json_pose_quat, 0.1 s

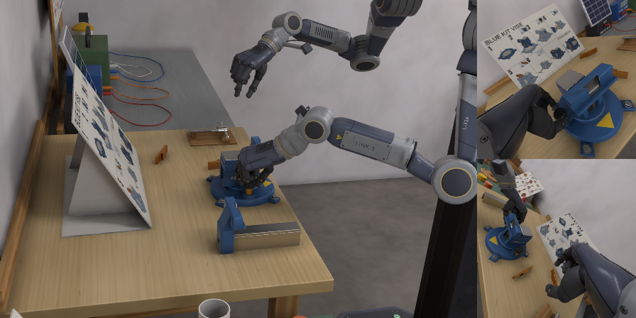R 472 -260 191, 33 8 -94, 71 63 30, 26, tips 15 18 124, 15 75 126, 6 44 74, -10 40 66, -22 39 60. L 512 17 61, 6 -26 -96, -95 28 -14, 10, tips 21 -30 124, 15 -65 125, 7 -45 62, -10 -42 56, -22 -42 51. Base. Camera 823 1211 692, -21 -88 -42, -98 21 4
{"right": {"position": [0.472, -0.260, 0.191], "rotation": [0.135, 0.416, 0.893, 0.106], "gripper": 0.026, "thumb": [0.015, 0.018, 0.124], "index": [0.015, 0.075, 0.126], "middle": [0.006, 0.044, 0.074], "ring": [-0.010, 0.040, 0.066], "little": [-0.022, 0.039, 0.060]}, "left": {"position": [0.512, 0.017, 0.061], "rotation": [0.051, 0.587, -0.799, 0.123], "gripper": 0.010, "thumb": [0.021, -0.030, 0.124], "index": [0.015, -0.065, 0.125], "middle": [0.007, -0.045, 0.062], "ring": [-0.010, -0.042, 0.056], "little": [-0.022, -0.042, 0.051]}, "base": [0.000, 0.000, 0.000]}

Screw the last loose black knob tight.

{"right": {"thumb": [0.014, 0.018, 0.124], "little": [-0.021, 0.039, 0.060]}, "left": {"position": [0.511, 0.015, 0.063], "rotation": [0.056, 0.555, -0.821, 0.120], "gripper": 0.000, "thumb": [0.015, -0.064, 0.109], "index": [0.022, -0.031, 0.108], "middle": [0.007, -0.044, 0.063], "ring": [-0.011, -0.043, 0.055], "little": [-0.022, -0.042, 0.050]}}
